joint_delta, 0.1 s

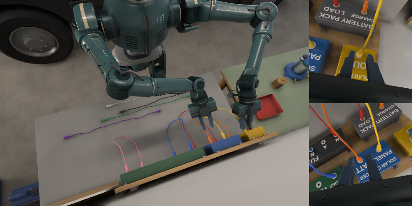R joints 98 -10 -109 81 -130 65 -62, 532 168 1036, 72 19 -67, 5 95 32, 25. L joints 107 64 -122 103 -127 41 -120, 584 345 1025, 70 0 -71, 1 100 0, 26. Torso joints 459. Base. Camera 639 -160 1760, -36 17 -92, 31 95 5

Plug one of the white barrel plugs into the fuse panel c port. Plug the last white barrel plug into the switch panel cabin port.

R503505495535497543541500 L517544510582463569554500 B500500500
